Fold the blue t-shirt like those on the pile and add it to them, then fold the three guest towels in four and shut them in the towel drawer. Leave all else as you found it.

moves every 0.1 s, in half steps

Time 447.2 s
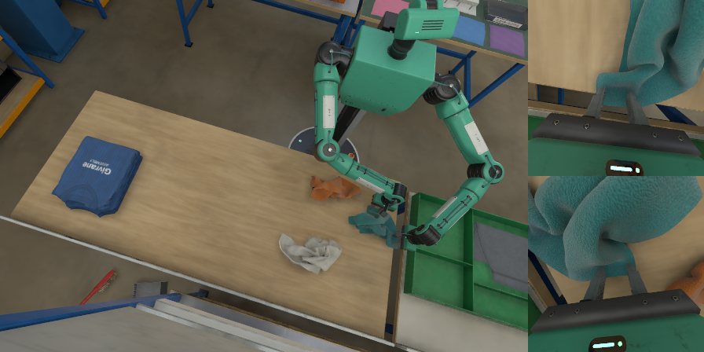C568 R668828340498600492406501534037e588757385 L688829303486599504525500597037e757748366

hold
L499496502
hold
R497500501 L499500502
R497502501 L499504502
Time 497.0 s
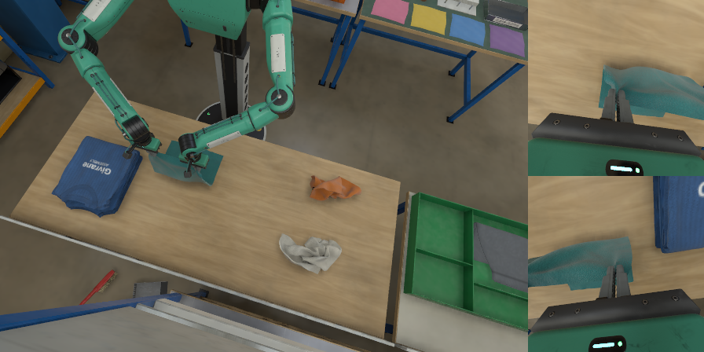C568 R397779377500600500403500525004e343697447 L448784366500600500403500525004e530696398

R505538532e498516508 L507530529
R510542537e500518509 L507532533
R509542539e499522511 L508534536
R510542540e499522511 L510534537
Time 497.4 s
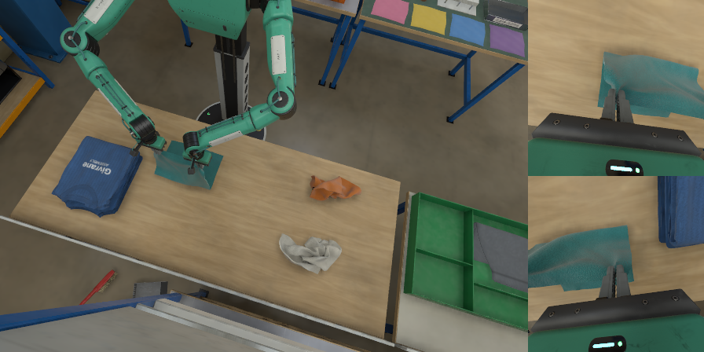C568 R399787384500600500403500525004e342701450 L449791372500600500403500525004e532700400

R509542541 L511536538
R510538540 L510536540
R511540542 L510536540
R510540540 L512536541
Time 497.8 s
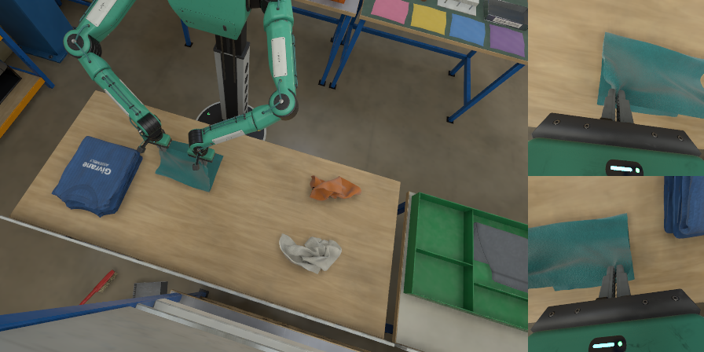C568 R401796393500600500403500525004e341706453 L452799380500600500403500525004e534705402

R510540540 L511536538e501516507
R510540540 L511538538
R510542540 L510538537
R510544540 L510540537
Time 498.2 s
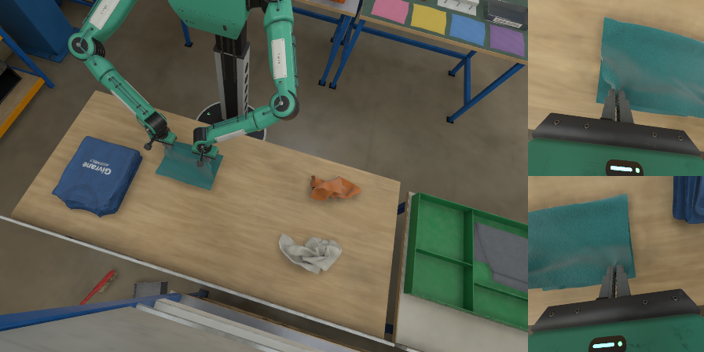C568 R403806401500600500403500525004e341711456 L454808388500600500403500525004e535709404

R509542539 L511540538
R510542537e507522508 L511540538
R510542535e508520507 L510540535
R510538533 L508536532
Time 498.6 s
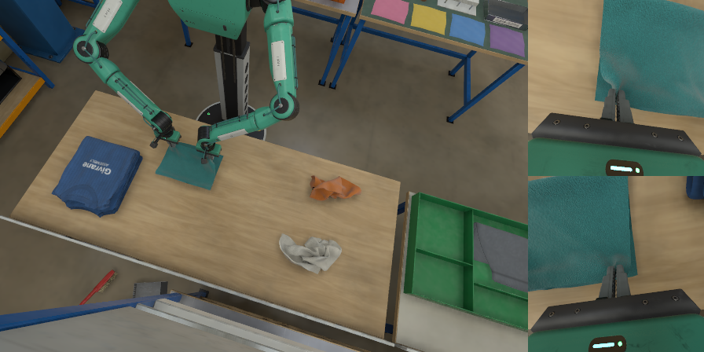C568 R405817409500600500403500525004e342716459 L456818397500600500403500525004e536714406

R507532529 L508530527
R504524522 L506524522
R504514514 L503514515
L501504507
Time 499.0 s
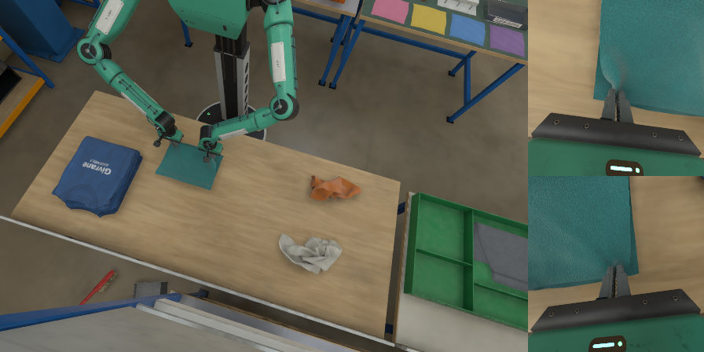C568 R406821413500600500403500525004e342720460 L457823400500600500403500525004e536718408

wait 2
R501498503
hold
R500500504 L501500503
R500504504 L502504505
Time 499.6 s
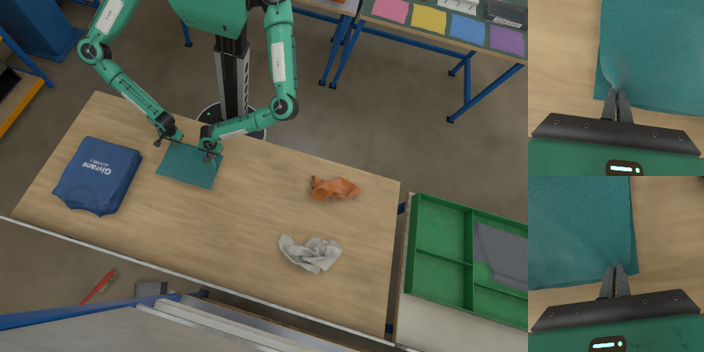C568 R406822413500600500403500525004e342720461 L457823400500600500403500525004e536718408

R502510508 L503510511e491502500
R504514514 L503516515
R503516515 L502516517
R503518515 L504518518
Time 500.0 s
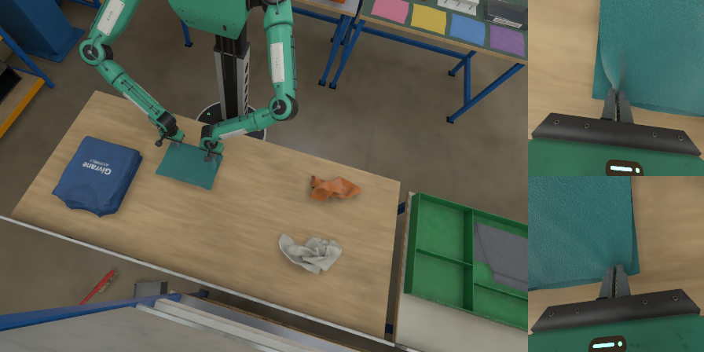C568 R407825416500600500403500525004e343721462 L458826403500600500403499525004e536719409

R503514511 L505516516
R502510508 L502510513
R502504505 L501504507
hold
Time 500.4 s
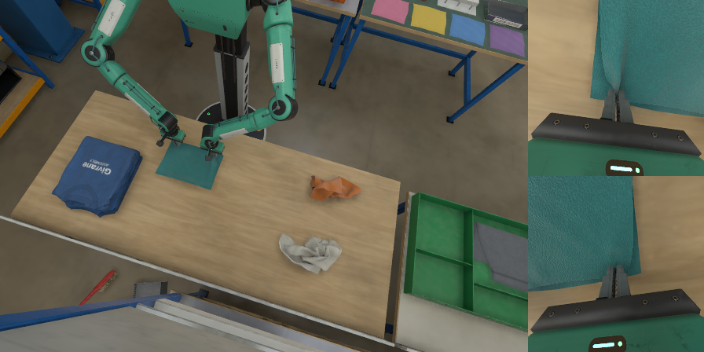C568 R407827417500600500403500525004e344723462 L458829405500600500403500525004e535721410

L501500503
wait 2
R499500502
L501500503
R501500503
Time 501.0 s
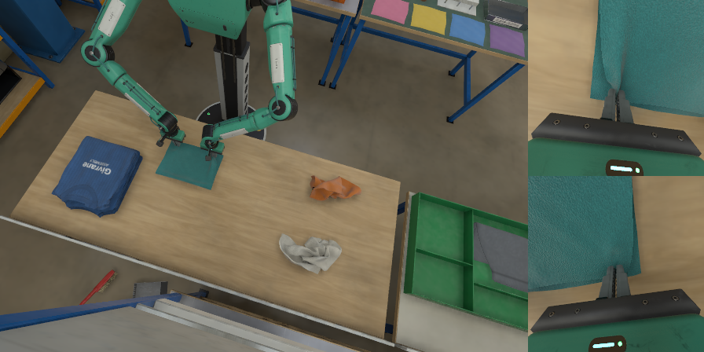C568 R407828417500600500403500525004e344723462 L458829405500600500403500525004e535721410

R501500503500500500509 L501500503500500500510
R498500504 L504500502500500500509
R494500503500500500509 L507500499498500499518
R491500504 L510498499
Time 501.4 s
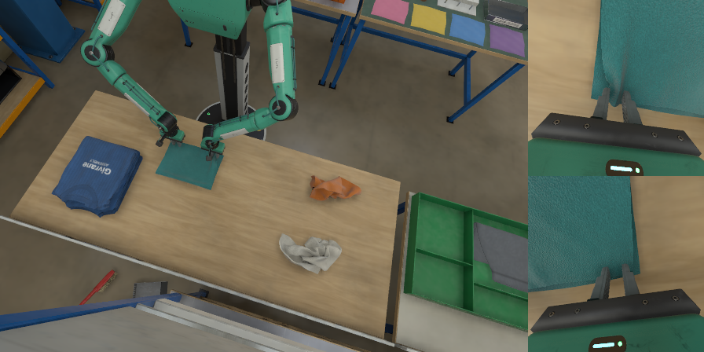C568 R406828417500600500403500525022e343723463 L459829405500600500403500525022e536721410

R491500504500500500509 L512498499500500500509
R490500506 L513498498
R488500505500500500509 L510500499500500500509
R488500505 L510502499
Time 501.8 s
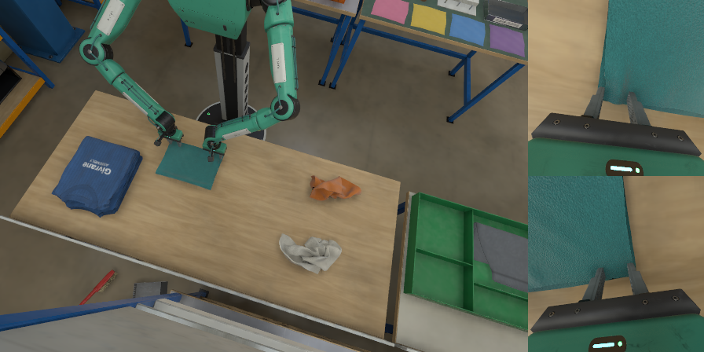C568 R404828418500600500403500525040e342723464 L461829405500600500403500525040e538721411

R488500505 L512502499
L509500500
R496500503
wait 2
R501498503 L502498501
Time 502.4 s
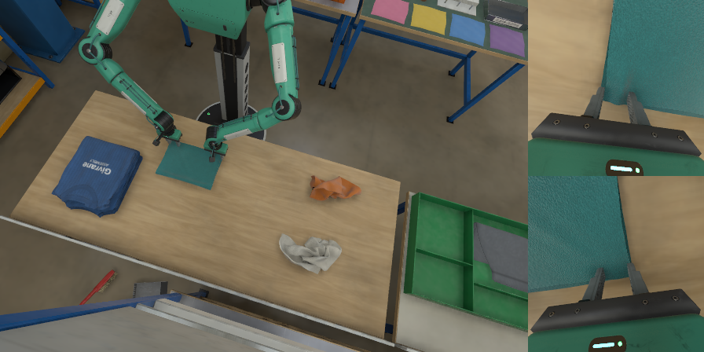C568 R403828418500600500403500525040e341723465 L462830404500600500403500525040e539721411

R499488502 L502488501
R499476502 L504476502
R498462504 L504460502
R496450503500500500503 L504448500
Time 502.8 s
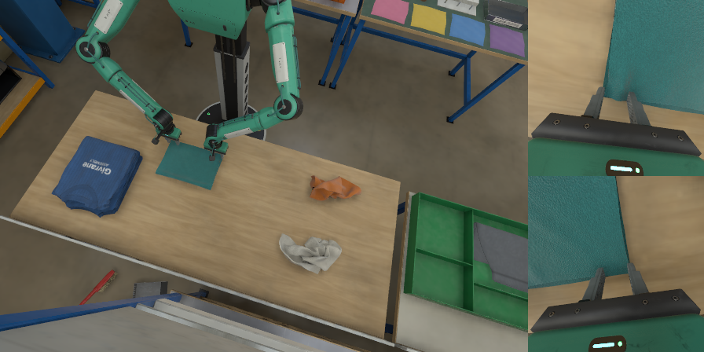C568 R402824418500600500403500525040e339721465 L463825404500600500403500525040e541719410

R495444502 L504444500
R496446503e480470496 L505446503e514470487
R496456503 L504456502
R499470502 L502470501
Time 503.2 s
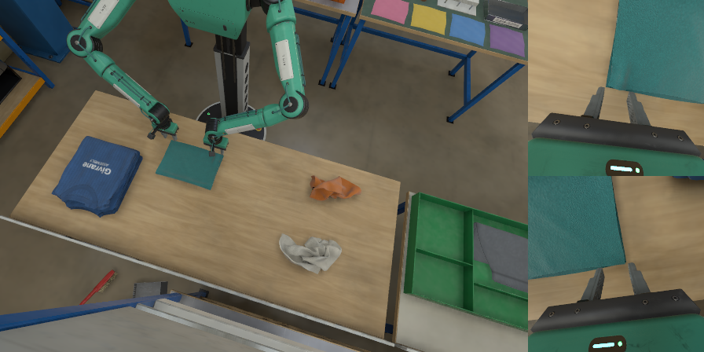C568 R401813419500600500403500525043e334715465 L464814404500600500403500525040e545712408

R501484503 L502484501
hold
hold
hold
B500502500
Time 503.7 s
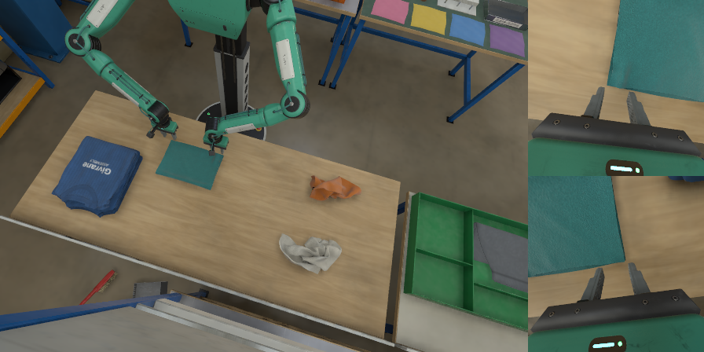C568 R401811419500600500403500525043e333714465 L464812404500600500403500525040e546712407

B500509500
B501520500
B501530500
B501539500
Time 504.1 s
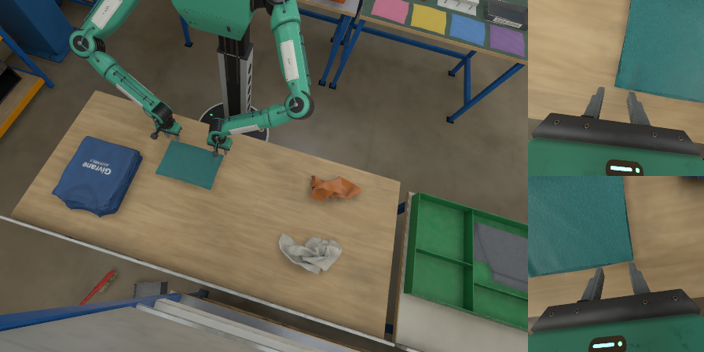C568 R406811417500600500403501525043e341714463 L469812402500600500403501525040e553712405

B502547500
B502554500
B502560500
B502564499
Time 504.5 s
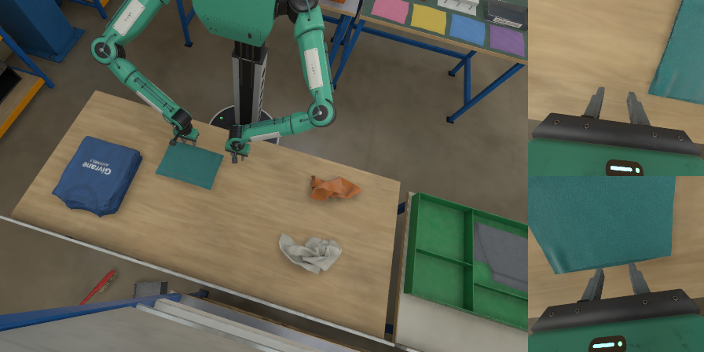C568 R427811411500600500403500525043e363714456 L490812396500600500403500525040e575712399

B503567499
B503568500
B502567500
B502564500
